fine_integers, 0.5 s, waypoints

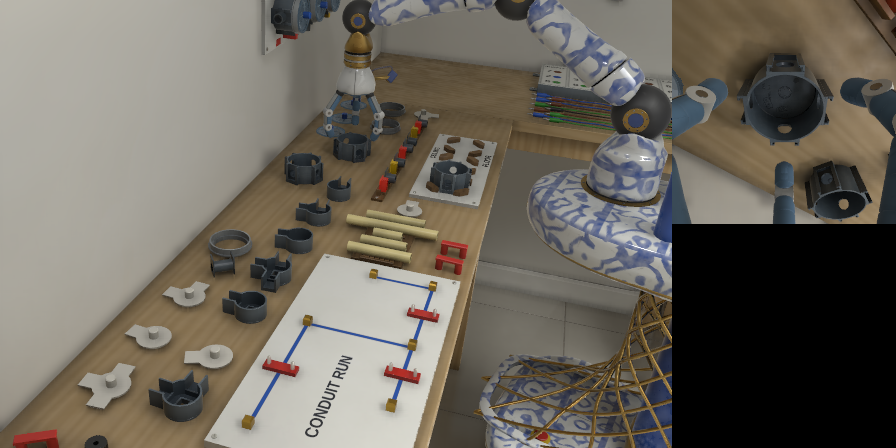R 635 137 67, 0 -1 -100, -44 90 0, 95, tips 0 -55 146, 48 28 147, -48 28 147. Base. Camera -109 1453 655, 44 -75 -49, -85 -53 5
63478,13723,6662,7090,-30569,81,9501,0,-5531,14637,4806,2784,14677,-4813,2800,14693,0,0,0

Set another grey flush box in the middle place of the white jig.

63517,13713,3523,7109,-30652,66,7791,0,-4591,14637,4146,2346,14675,-4152,2361,14691,2,1,0
